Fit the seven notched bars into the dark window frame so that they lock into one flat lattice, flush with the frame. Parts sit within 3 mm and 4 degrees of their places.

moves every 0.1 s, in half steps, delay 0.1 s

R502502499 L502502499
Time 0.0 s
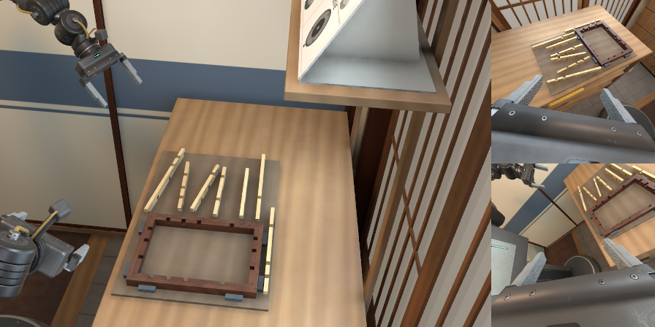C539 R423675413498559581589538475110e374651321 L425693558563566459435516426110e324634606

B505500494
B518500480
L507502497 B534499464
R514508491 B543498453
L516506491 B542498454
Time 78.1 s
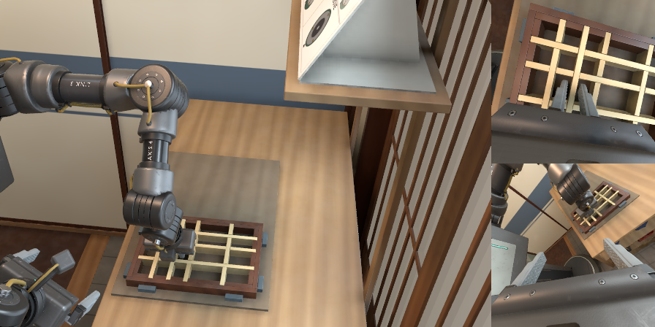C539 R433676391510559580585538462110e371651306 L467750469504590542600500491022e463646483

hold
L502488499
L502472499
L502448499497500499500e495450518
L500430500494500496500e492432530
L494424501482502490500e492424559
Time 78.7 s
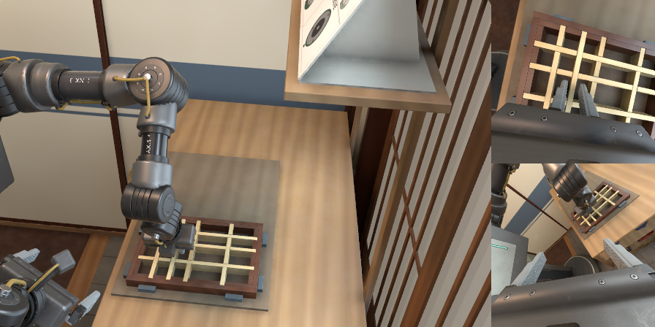C539 R433676390510559580585538462110e371651306 L467742469505591541600499491022e462637486

L486430502471504485500
L482434504458506475500
L477434502447508471500
L472436502445508471500
L474442501450506472500
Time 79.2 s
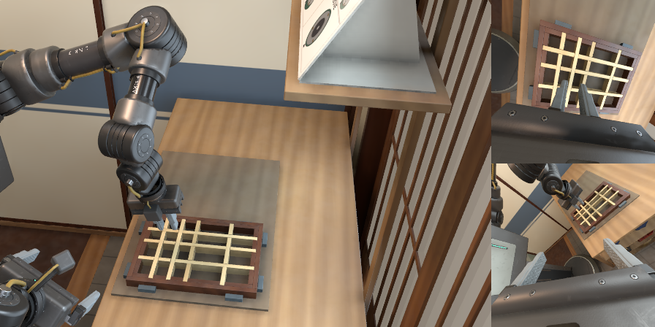C539 R433676391510559580585538462110e371651306 L462723469524597508597477490022e459623515

L482462499467504480500
L489482494482504489500e480464523
L495492494489504494500e457410478
L502492499494500496500e449400466
Le469442481
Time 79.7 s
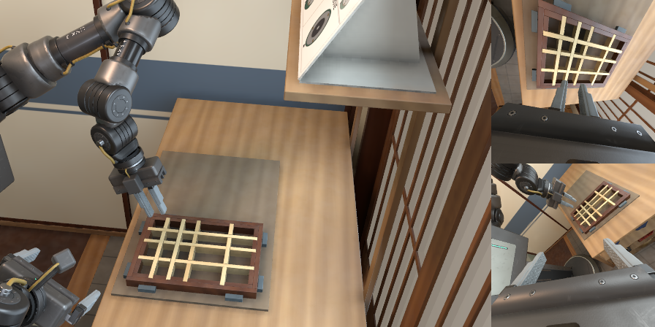C539 R434676391510559580584538462110e371651306 L458716469537591484592461494022e450609519

L502500504498500501500
hold
hold
hold
hold
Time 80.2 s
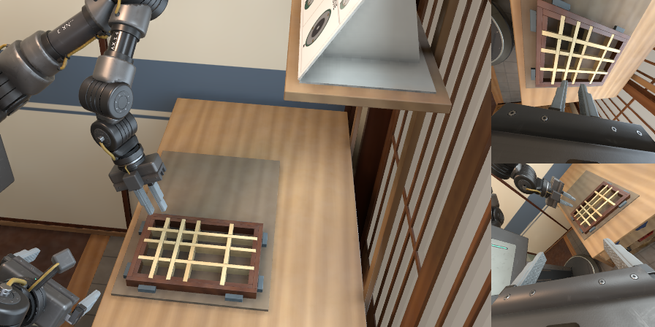C539 R434676391510559580585538462110e371651306 L458715470538591483592461495022e449607520

hold
hold
hold
hold
hold
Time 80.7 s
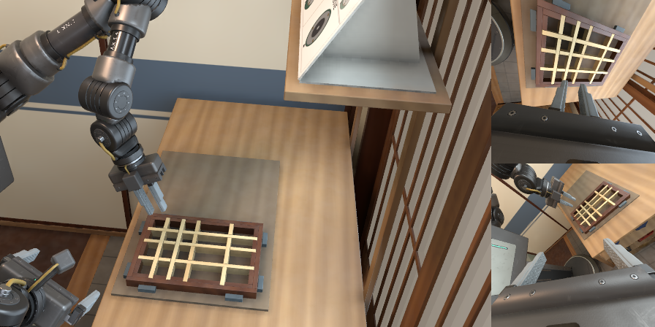C539 R433676391510559580585538462110e371651306 L458715469538591483592461495022e449607520

hold
hold
hold
hold
hold
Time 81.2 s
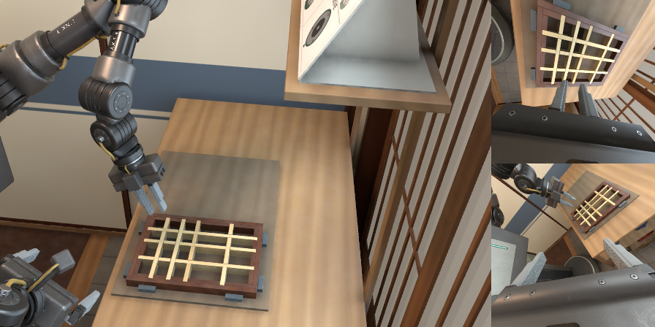C539 R433676391510559580585538462110e371651306 L458715469538591483592461495022e449607520

hold
hold
hold
hold
hold
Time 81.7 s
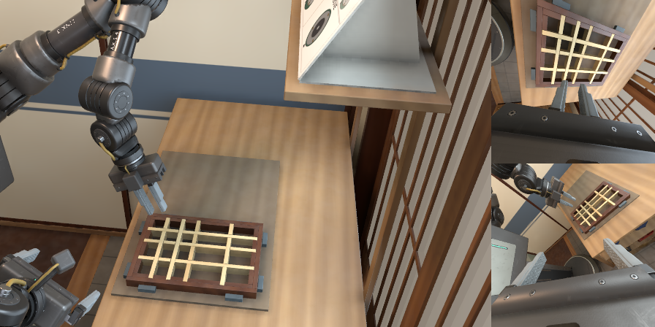C539 R433676391510559580585538462110e371651306 L458715469538591483592461495022e449607520

done
